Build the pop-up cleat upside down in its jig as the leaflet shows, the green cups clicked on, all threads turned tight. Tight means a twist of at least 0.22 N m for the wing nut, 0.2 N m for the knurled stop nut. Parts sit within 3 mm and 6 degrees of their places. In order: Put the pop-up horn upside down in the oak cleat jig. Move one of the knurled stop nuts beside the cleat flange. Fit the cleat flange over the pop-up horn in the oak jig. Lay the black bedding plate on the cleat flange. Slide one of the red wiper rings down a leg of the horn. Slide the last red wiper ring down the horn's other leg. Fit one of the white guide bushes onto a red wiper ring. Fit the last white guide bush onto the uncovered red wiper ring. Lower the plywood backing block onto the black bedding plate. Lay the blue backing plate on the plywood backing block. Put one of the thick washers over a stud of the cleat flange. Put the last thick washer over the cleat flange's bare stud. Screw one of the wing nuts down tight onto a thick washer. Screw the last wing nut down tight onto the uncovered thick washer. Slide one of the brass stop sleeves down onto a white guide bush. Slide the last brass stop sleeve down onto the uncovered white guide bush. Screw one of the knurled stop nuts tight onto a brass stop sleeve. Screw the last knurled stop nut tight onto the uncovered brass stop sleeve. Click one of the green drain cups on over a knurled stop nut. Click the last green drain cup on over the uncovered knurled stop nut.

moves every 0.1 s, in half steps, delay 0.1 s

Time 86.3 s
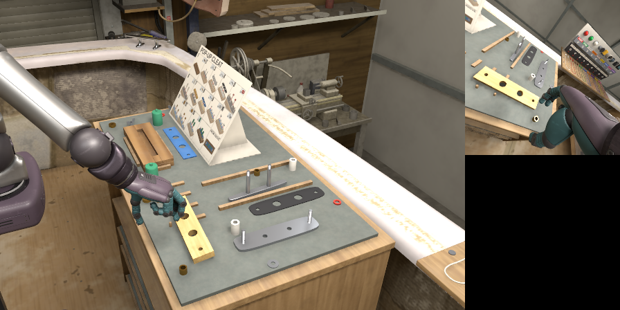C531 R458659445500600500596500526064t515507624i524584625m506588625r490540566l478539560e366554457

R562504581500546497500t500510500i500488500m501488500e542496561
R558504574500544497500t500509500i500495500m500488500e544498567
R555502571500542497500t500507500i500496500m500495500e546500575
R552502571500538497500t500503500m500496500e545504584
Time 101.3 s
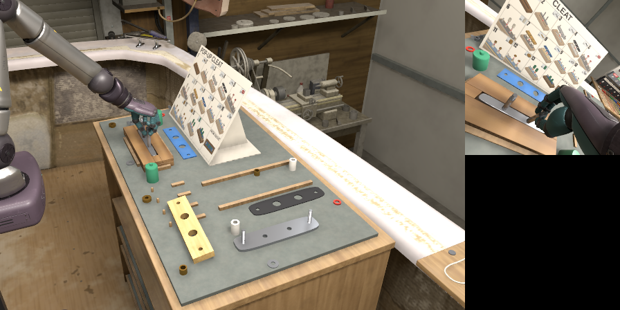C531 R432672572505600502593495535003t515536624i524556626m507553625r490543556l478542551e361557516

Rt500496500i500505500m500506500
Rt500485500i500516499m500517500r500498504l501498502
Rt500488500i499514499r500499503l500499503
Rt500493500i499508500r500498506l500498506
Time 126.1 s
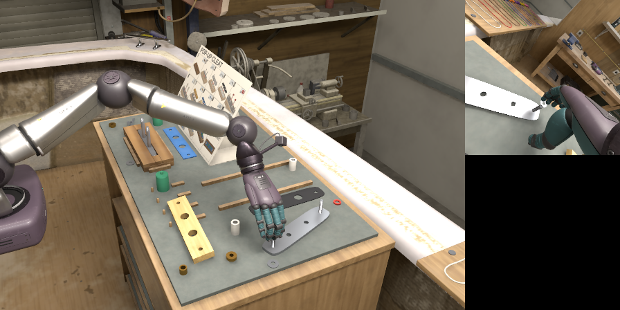C531 R523678463498600498548499412073t515504624i521591625m505593625r488593622l472594607e425611515

Ri500498500m499498500
hold
Rm500497500
hold
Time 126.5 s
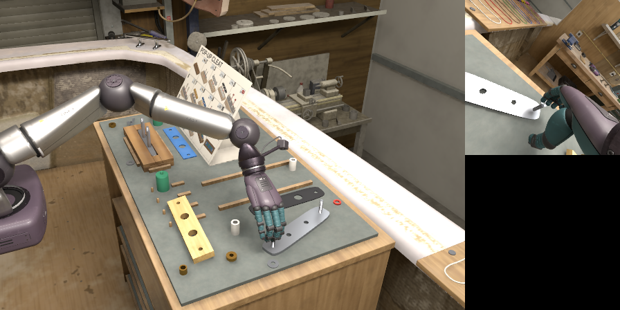C531 R523680463495600496548498412070t515504624i521589625m504590625r488590622l472592608e426614515

Rl501499501
hold
R500490497502498499500l500499500
R502472493502492499500
R507458482505480496500
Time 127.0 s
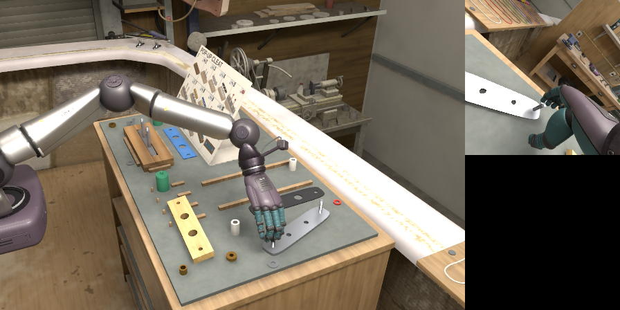C531 R523680463495600496548498412070t515504624i521589625m504589625r488590622l473589609e426614515

R513450468505466494500
R514462462507460492500
R515484466507464492500
R511502477504476495500
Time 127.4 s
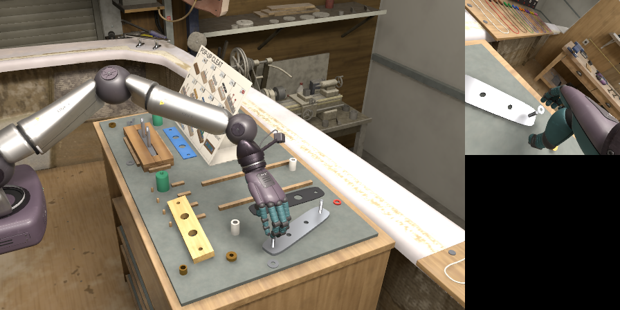C531 R524674459498600498560499420070t515504624i521589625m504589625r488590622l473587610e425606512

R505508486503486498500
R501504494
hold
hold
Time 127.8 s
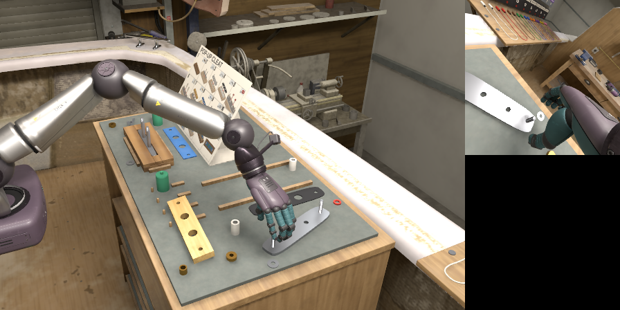C531 R526674457500600500568500427070t515504624i521589625m504589625r488590622l473587610e425601508

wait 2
Rt500499500i500502500m500501500r500499500
Rt500494501i501507501m501505501r500484496l500498500
Rt500489500i502513500m502511500r501459479l504470497
Rt501490500i503513499m502514500r502455456l507452476
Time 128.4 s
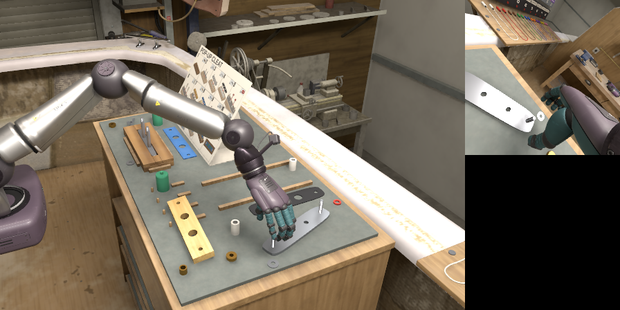C531 R526674457500600500568500427079t515500625i521595626m504593626r488578619l474583611e425601508

Rt500490498m502511499r502473453l505462455
Ri501503499r501492472l502485457
Rr501499492l499501476
Rm500501500r500500498l500501494
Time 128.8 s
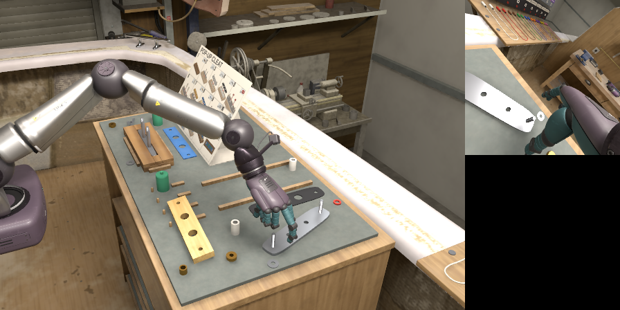C531 R526674457500600500568500427096t515488623i524604625m507606625r490540570l479538565e425601508

Rr500500498l501500498
Rr500500498l500500498
Rr500500498l500500498
R499492498499500498500t500517501i500488501m500488500r500500497
R497478500498500497500r500500498l500500499
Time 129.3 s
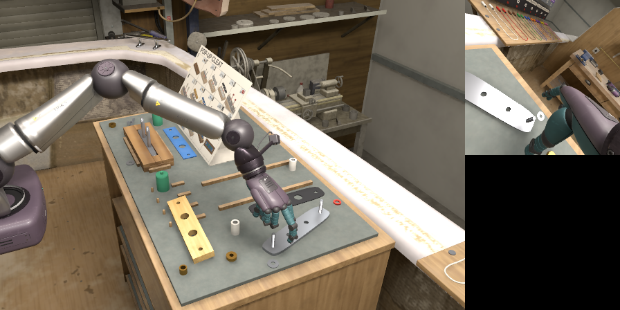C531 R526674457500600500568500427096t515488623i524605624m507606625r490540568l479539560e425601508

R497480500496500495500t500514501i500488500m500488500
R497498500t500513500i500490500m500488500
R497514500496500498500t500514500i500489500m500488500
R499516498t500513500i500489500m500488500
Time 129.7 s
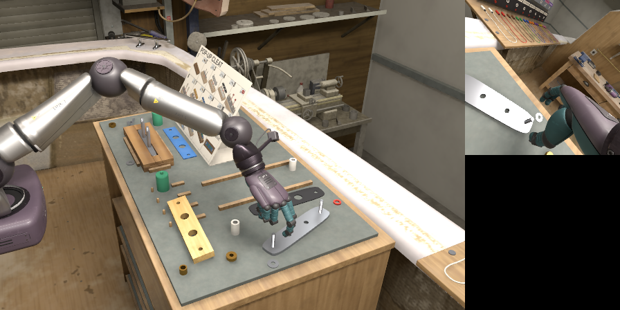C531 R526672457502600498568497427062t515510625i524587626m506588625r490540566l478539559e424600509

Rt500510500i500489500m500488500
Rt500509500i500488500m500488500
Rt500499500i500499500m500499500
R497500500t501505499i500496499m500497499r500500499l500501499
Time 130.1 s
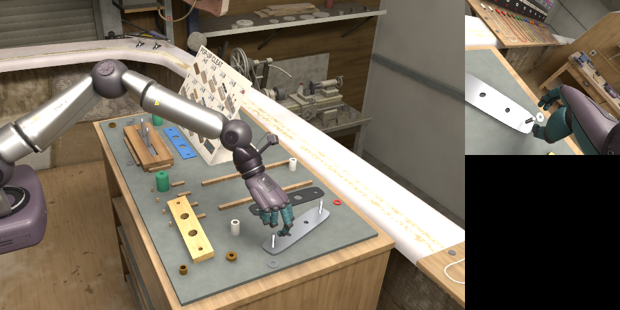C531 R526674457502600497568497427034t515523625i524573626m506573625r490540566l478539559e425602510

Rt500501499l501500500
Rt500507499i499493499m500494499r500500498l501500499
Rt501511498i499493499m500493499r500500497l501500497
Rt500499500i500501500m500500501r500500501l500500501
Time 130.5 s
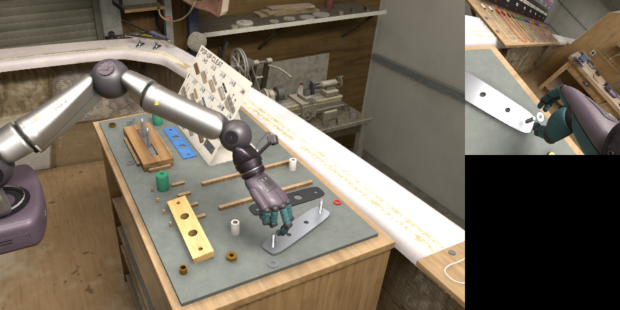C531 R526674457502600497568497427030t515525624i524570625m506571624r490540565l479539559e425602510

R499502498t500496501i501502501m500501501
R499518498i501502501m500501501l500500502
R499534498
R499546498i500499500
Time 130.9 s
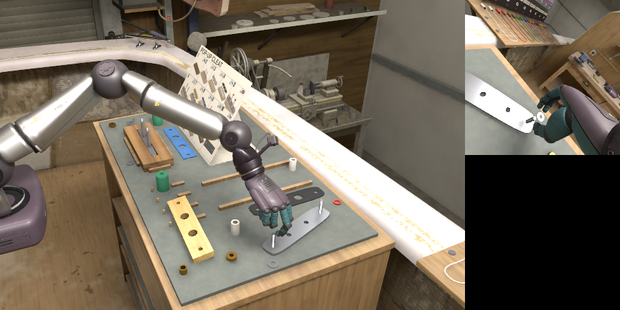C531 R526676457502600497568497427028t515526624i524569625m506569625r490540566l479539559e425602510

R499546498
R499538498e508526507
R499528498
hold
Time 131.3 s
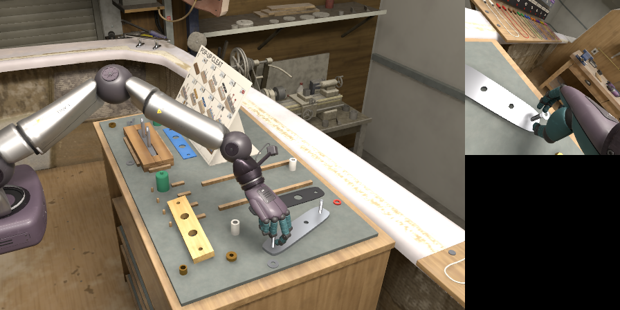C531 R526683457502600497568497427028t515525624i524568625m506569625r490540566l479539559e426606510

hold
hold
hold
Rt500504500i500495500m500495500
hold
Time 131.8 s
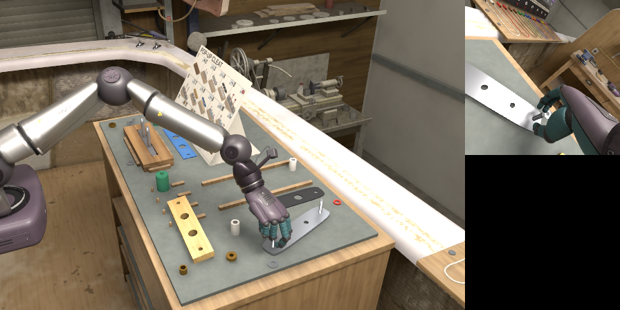C531 R526684457502600497568497427028t515525624i524568625m506569625r490540566l479539559e427607511

Rt500504500i500495500m500495500
Rt500504500i500495500m500495500
Ri500495500m500495500
Rt499504500i500495500m500495500
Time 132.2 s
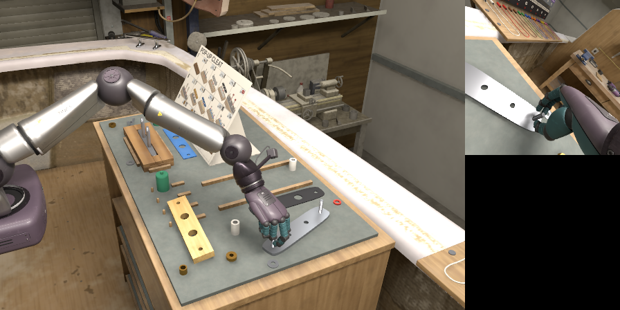C531 R526684457502600497568497427015t516531624i524561625m506561625r490540566l479539559e427607511

Rt499504500i500495500m500495500
R497500500t500504500i500495500m500495500
Rt500504500i500494500m500494500
Rt500504500i500495500m500495500
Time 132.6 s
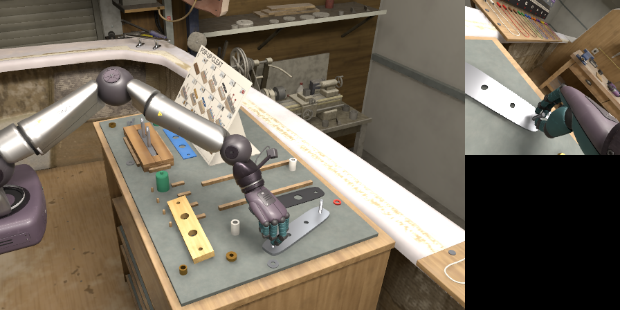C531 R526684457502600497568497427005t515535624i524555626m506555626r490540566l479539559e427607511

Rt500503499i499498499m500499499
Rt501508497i498496497m499498497r500501498l500500498
Rt502512496i498494497m499496497r500500497l501500497
R499498498t502512495i498493497r500500497
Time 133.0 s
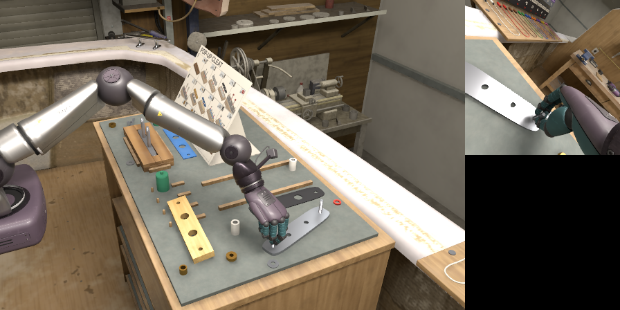C531 R526684457502600497568497427001t515537624i524554626m506553625r490540566l479539559e426607511

R499492498t502512496i498492497m500496499r500500497l501501497
R502480499r500500497
R501464502i498491497r500500497l500500498
R501450502t502512496r500500497l500500498
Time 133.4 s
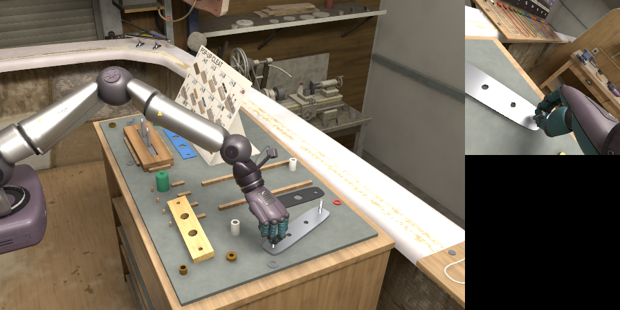C531 R526684457502600497568497427000t515539623i524554625m506550624r490540561l479540555e426607511

R493444500502502499500t502513495m500496497l500500498
R477456492502506499500t502513495m500495497r500501497l500501498
R458472484500510500500m500496498
R446486478500510500500l500501499
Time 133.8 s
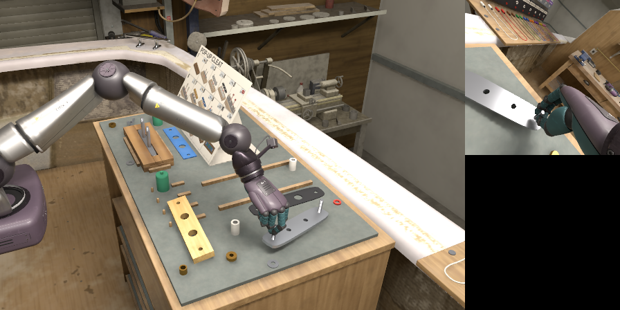C531 R526677457502600498568497426000t515541623i525554626m506549623r490540558l479540553e425603511

R439492475500512500500r500501499l500501499
R439494475500510500500
R438496474500510500500r499501499
R439496475500510500500
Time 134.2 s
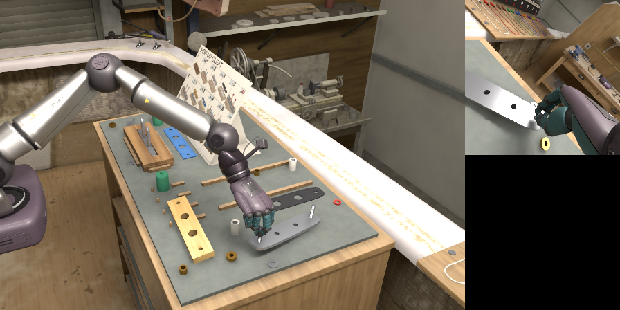C531 R516676453502600498563497422000t516541623i525554626m506548623r490542557l478541551e420599514

R441498474500510500500e476488518
R442500476500508500500
R452504478500508500500
R466512485
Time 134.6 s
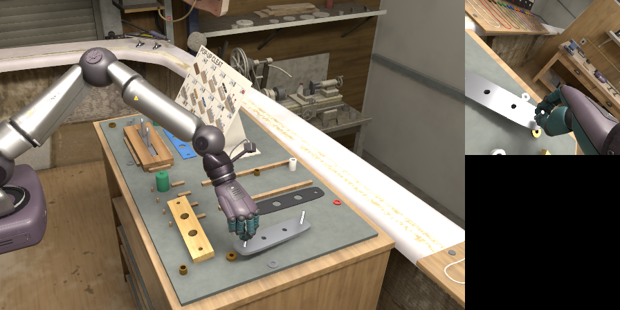C531 R507676450502600497559497419000t516541623i525554626m506548623r490542556l478541551e417597516

R481518491
R491524494
R496522498
R499514498
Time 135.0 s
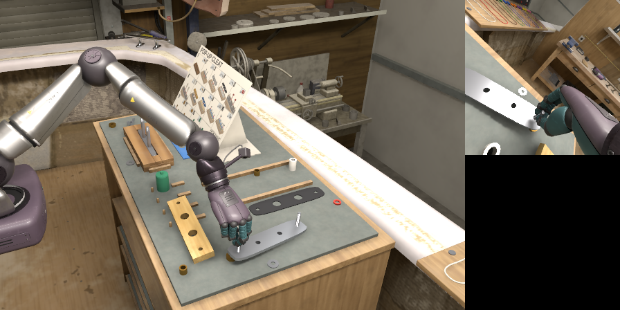C531 R504679448502600497557497418000t515541623i525554626m506548623r490542556l478541551e416597517

R500506500
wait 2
R499502498t501510497m500498499r500501500
Rt501502499i499498499m500505501r500500502l500500501
Rt500491501i499508500m501514502r500499504l501499503
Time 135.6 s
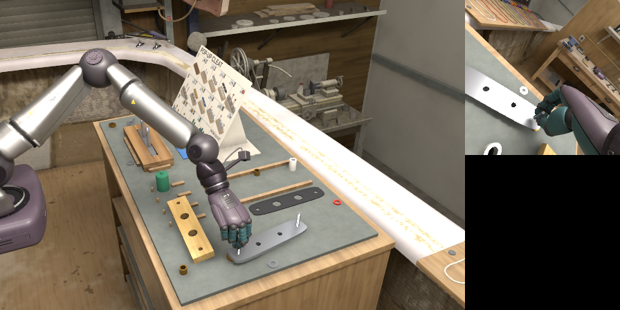C531 R504681449502600497557497418000t515541623i525554626m506548623r490542556l478541551e416598517

Rt500484501i500513500m501517502r500499505l501498507
Ri500513500m500519503r500499504
Ri499509499m500516503
Ri498504498m500512501r500500502l500500502
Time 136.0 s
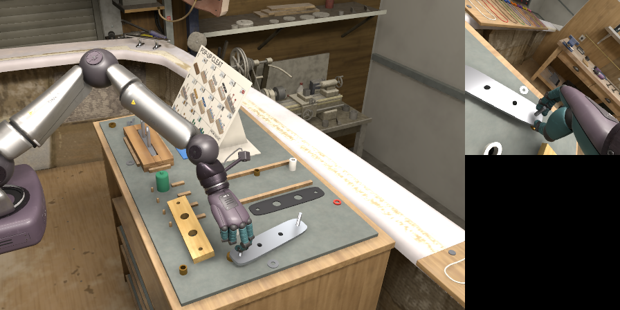C531 R504681449502600497557497418022t515528624i526568626m506563624r490541562l479539557e416598517

Ri497501499m500508501r500500502
Ri497498499r500500502
Ri498496499r500500502
R499490498i498495499m501503501
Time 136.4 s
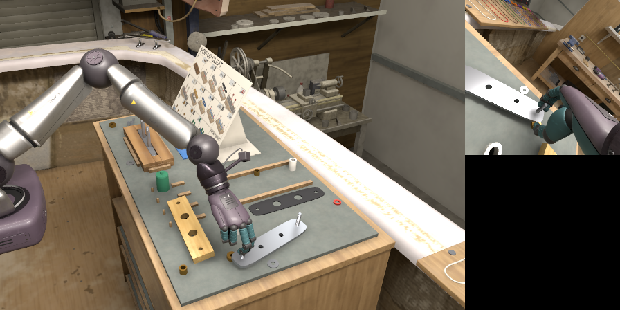C531 R504681449502600497557497418032t515525624i524574625m505571625r490541564l478539559e416598517

R499470498i498494499
R510454507i498493499m502502501r500499501
R541456529i498492499m502501501
R574472552501500502500i498491499m502501501
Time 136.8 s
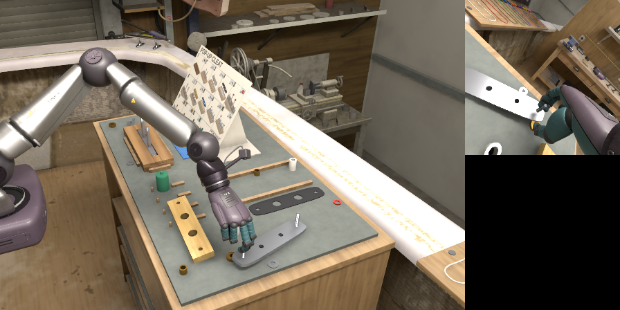C531 R504679449502600498557497418032t515525624i524573625m505571625r490540566l479539559e416597517

R601492572504498502500i498491499m502501501
R604508573504498502500
R576522556504500502500i498492498m503502501
R545530534i498492498
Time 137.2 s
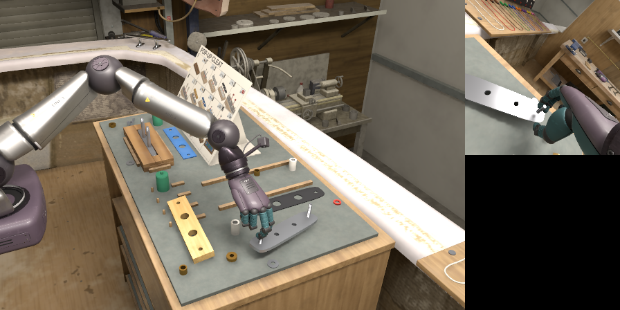C531 R517676458501600499557499418029t515525624i524570626m505569625r490540566l479539559e421603516

R519524516
R508512507
Rm502502500
Ri497492498
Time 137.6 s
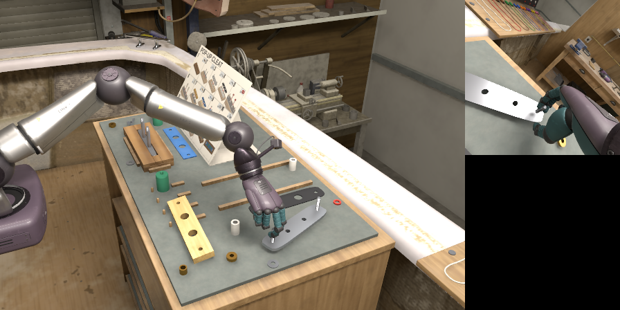C531 R523680462500600500557500418028t515525624i524569625m506568626r490540566l479539559e424608514

hold
hold
Rt500500501i500501501m500501500
Rt500494502i500508502m500504501r500500502
Rt499482502i499516502m500515502r500500518l501497508
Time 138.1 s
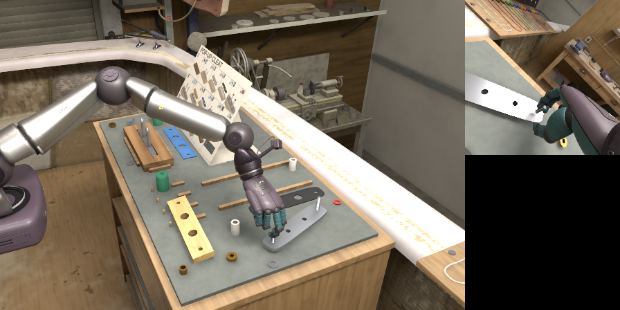C531 R524681462500600500557500418030t515525624i525570626m506569626r490540566l479539559e425608514

Rt500471500i500527500m499522502r498514542l500503531
Rt500470497i500527497m499526500r497553551l496530547
Ri497519496m498522498r497558535l492561533
Rm499515497r500544510l493558510
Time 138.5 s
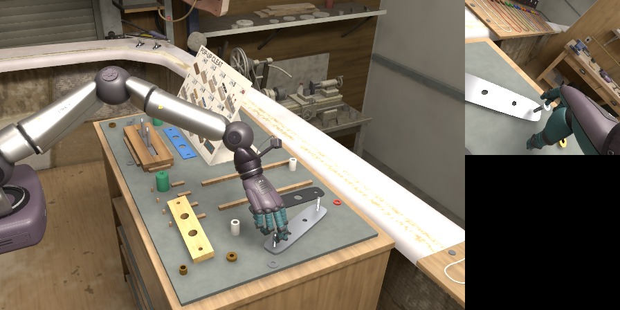C531 R524680462500600500557500418082t515497625i525598627m505591628r488557612l478544594e424608514

Rr501522498l498529497
Ri499500500r501511498l501510496
R499496498t500513501i500492501m500492500r500494499l501493503
R499482498497500502500t500516501i500488501m500487500r500489500
